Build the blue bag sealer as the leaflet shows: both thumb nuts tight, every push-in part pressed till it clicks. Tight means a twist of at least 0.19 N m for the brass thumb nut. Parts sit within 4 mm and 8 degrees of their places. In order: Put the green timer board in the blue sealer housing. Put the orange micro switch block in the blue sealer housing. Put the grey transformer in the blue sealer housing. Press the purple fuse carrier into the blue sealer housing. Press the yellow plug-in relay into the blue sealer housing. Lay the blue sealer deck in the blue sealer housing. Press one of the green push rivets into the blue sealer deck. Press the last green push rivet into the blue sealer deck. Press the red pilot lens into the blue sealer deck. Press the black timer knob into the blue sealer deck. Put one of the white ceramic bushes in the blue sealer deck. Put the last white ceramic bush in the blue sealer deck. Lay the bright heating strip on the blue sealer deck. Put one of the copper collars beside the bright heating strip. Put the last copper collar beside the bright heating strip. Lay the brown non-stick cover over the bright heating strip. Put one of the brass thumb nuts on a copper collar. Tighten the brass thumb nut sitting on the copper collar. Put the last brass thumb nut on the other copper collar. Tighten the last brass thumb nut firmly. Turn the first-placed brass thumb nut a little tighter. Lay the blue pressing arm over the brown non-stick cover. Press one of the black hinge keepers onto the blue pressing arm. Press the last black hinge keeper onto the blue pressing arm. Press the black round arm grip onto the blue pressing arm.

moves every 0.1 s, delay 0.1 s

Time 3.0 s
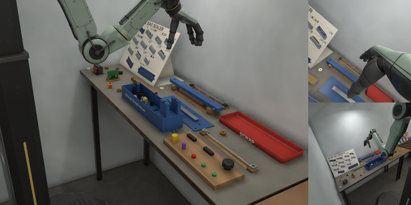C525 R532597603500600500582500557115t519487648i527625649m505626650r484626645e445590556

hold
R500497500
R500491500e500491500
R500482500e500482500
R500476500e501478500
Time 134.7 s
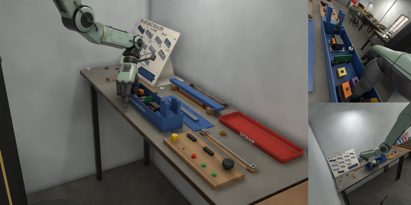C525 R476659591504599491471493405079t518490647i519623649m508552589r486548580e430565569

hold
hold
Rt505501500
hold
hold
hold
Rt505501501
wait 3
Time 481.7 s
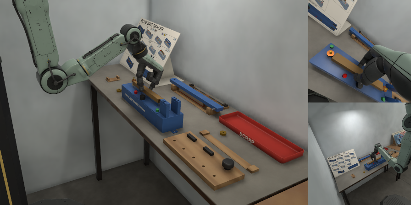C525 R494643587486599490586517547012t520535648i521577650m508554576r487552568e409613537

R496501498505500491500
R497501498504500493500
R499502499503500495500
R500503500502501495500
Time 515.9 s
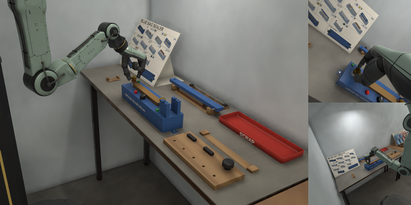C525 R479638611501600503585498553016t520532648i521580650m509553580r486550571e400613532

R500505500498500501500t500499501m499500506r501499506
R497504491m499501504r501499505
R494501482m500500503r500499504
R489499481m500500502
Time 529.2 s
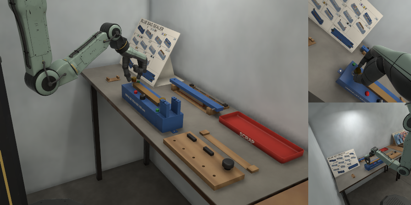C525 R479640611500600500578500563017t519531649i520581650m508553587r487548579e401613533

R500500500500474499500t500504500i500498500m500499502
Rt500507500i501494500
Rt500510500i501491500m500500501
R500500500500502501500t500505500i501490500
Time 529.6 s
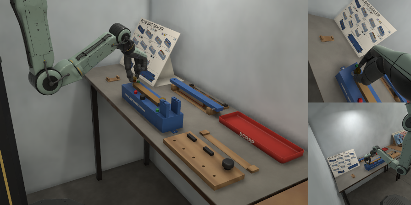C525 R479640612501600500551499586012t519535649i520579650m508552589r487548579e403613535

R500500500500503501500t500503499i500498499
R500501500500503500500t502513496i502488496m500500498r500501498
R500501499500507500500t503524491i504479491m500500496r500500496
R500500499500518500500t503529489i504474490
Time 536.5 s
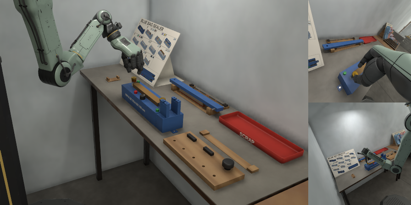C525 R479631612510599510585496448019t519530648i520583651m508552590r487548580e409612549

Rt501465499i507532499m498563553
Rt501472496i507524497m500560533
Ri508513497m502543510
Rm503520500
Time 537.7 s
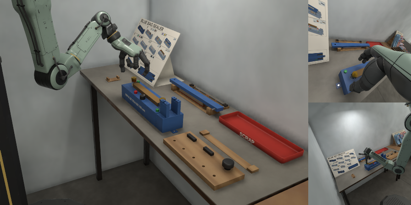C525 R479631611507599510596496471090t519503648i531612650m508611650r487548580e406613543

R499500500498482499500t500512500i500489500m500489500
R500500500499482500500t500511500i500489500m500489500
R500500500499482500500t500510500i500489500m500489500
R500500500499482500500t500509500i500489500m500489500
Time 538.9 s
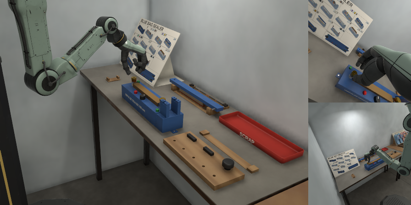C525 R479631612501600506585496552029t520532649i531579650m508580650r487548580e401613533

R501500500499482500500t500509498i499495499m500496499r500500498
R500500501499482500500t499500500i500501500m500501500r500500499
R500500501499482500500r500500501
R500500500498482500500
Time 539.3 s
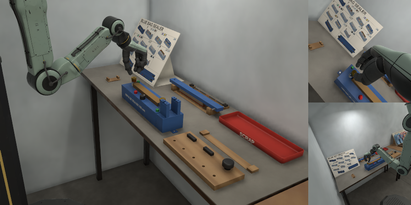C525 R479631611500600503567497574020t520538647i530576649m508577649r486548578e403613535

R500500499498483500500r500500501
R500500500499483500500
R500503500499485500500
R500506500499489500500
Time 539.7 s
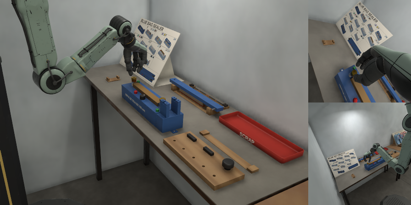C525 R479632611500600501545499589028t519533648i531580650m508580650r486548580e407613537

R500505500499494500500
hold
R500500500
hold
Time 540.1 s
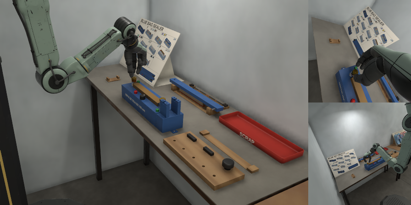C525 R479633611500600500535500594028t519533648i531580650m508580650r486548580e408613538

hold
R500505500
R500509500
R500510500
R500509500500499501500
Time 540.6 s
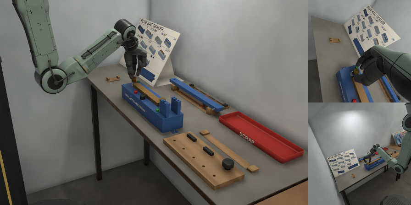C525 R479636611500600500535500594028t519533648i531580650m508580650r486548580e407613538

R501508500
R501507500t501501500i500499500m500499500
R500504500t501504500i500496500m500496500
R500502500
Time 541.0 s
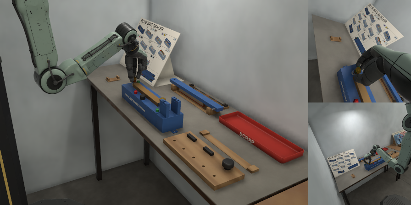C525 R479639611499600500534501594027t519533648i531580650m508579650r486548580e407613537

Rt500504500i500496500m500495500
Rt500503500i500496500m500495500
Rt500503500i500498500m500495500
Rt500499500i499500500m500499500
Rt501510497i499495498m499496497r500500498
Rt502521493i498489497m499491495r500500496
Rt503529489i498486495m499486493
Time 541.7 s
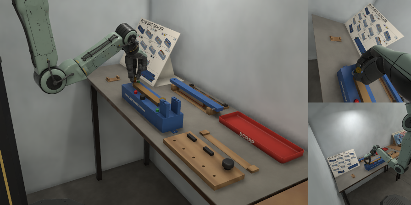C525 R479640611499600500534500594018t520537648i530575650m508574650r486548580e407613537

R500499500500502500500t503527490m500487495r500500496
R500499500500508500500t503527490i498486495r500500497
R499499500500515500500m499487495r500500497
R499500500500518500500t504527490r500501497
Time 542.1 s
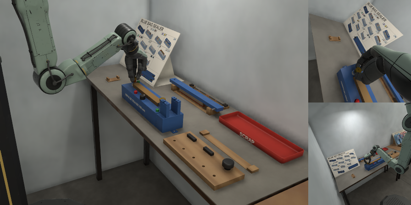C525 R479640611499600500539501592015t519540648i530574649m508573649r486549575e406613537

R500500500500519499500m499486494r500501497
R500499501500519499500
R500500501500519500500t507527490r500501497
R500500501500519500500
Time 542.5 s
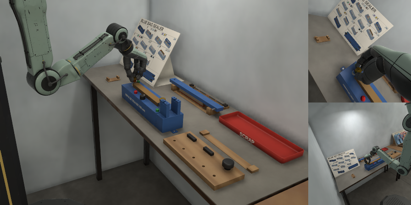C525 R478640611500600500563500577013t516540648i531573649m508573649r486549571e402613534

R500499500500519500500
R500499500500518500500t510527490r500501498
R501500500500518500500
R501500499499519500500
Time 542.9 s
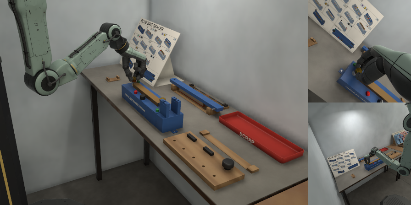C525 R478640612499600500583500556013t514541647i531571649m508573650r486550569e401613533

R500500499499520500500t513527490i498491497m499485493
R501500499500519500500
R501500499500518500500
R501500499499512500500
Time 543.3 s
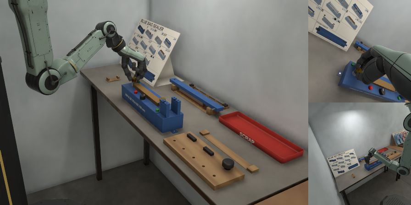C525 R478640612500600501595500531012t514541647i531570649m508574650r486551567e402613534

Rt515527490r500501500
hold
hold
Rt508514496i498495499m499492497
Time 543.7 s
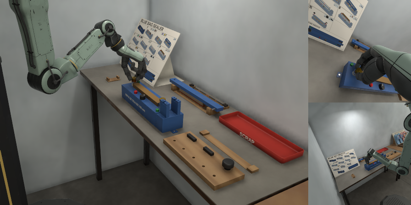C525 R478640612500600500598500521012t514541647i532570649m508574650r486552567e403613536

Rt499500500i500499500m500499500r500499500
Rt499500500i500501500m500501500
Rt500499500
R500500498i500502500m500501500
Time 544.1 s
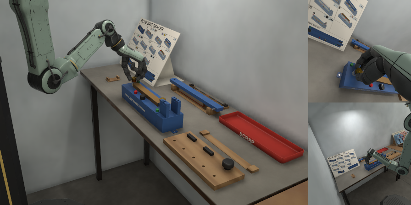C525 R479640612500600500598500521016t513538648i532571649m508575650r486551567e403613536

Rt501500500m500501500
Rt501496500i500504500m500505500r500500501
Rt503494500i499506500r500498506
Rt505495500i499507500r500497508
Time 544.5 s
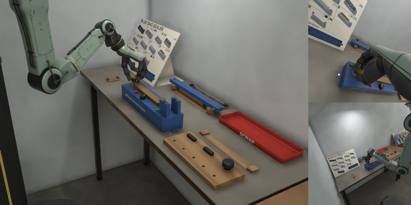C525 R479640612500600500598500521021t514536648i532575649m508578650r486551568e403613536

Ri499504501r500497508
R500493500t503500501r500499506
R501480498500499500500r500500504
R505476491500495500500i500499500r500501503
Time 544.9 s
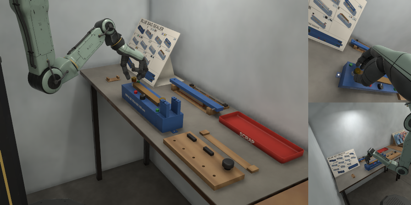C525 R479637611500600500598500521029t519532648i531580650m508580650r486548577e403613536

R511483480500490501500
R516492471500486501500
R518496468500484500500
R518498467500484499500
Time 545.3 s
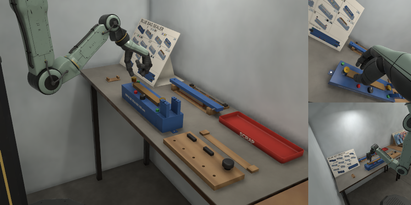C525 R484631602499600500593501537028t519533649i531580650m508580650r486549580e403613535

R518498468500484499500
R518498468500484499500
R519498467500483500500
R519498466499483500500
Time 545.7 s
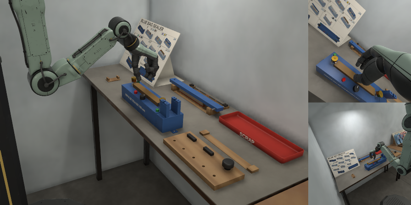C525 R492630588500600501580500560028t519533649i531580650m508580650r486549580e402613533

R519498466499484500500
R519498467500484500500
R519498467500483500500
R519498466499483500500
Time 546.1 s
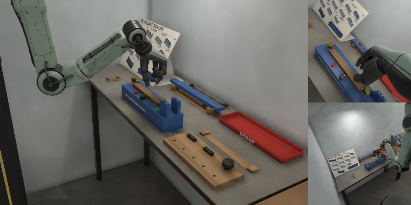C525 R501629573500600501562499578028t519533649i531580650m508580650r486549580e410613534

R519498466499483500500
R518499469499484500500
R515503473499487500500
R511508481499491500500
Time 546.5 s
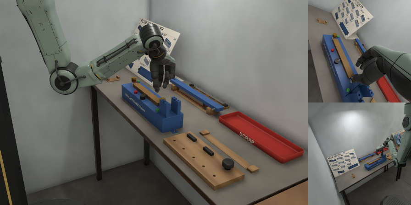C525 R509629558500600501540500592028t519533649i531580650m508580650r486549580e423611532

R505513491
R501512498499499500500
hold
R500501501
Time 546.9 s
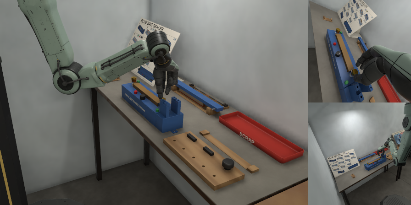C525 R511633555500600500534500594028t519533649i531580650m508580650r486549580e427610531

hold
hold
hold
R500504500
R500509500
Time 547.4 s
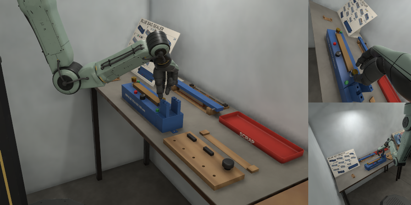C525 R511634555500600500535500594028t519533649i531580650m508580650r486549580e427610531

R500511500
R500510500501500500500
R500508500
R500506500t500502500i500497500m500498500
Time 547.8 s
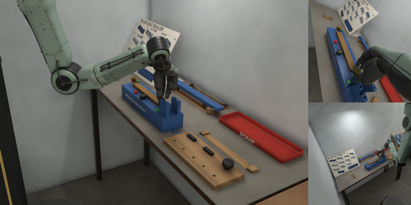C525 R511638555500600500535500594028t519533649i531580650m508580650r486549580e425610531

R500504500t500506500i500494500m500495500
R500503500i500494500m500495500
Rt500505500i500494500m500495500
Rt500501500i499499500m500495500
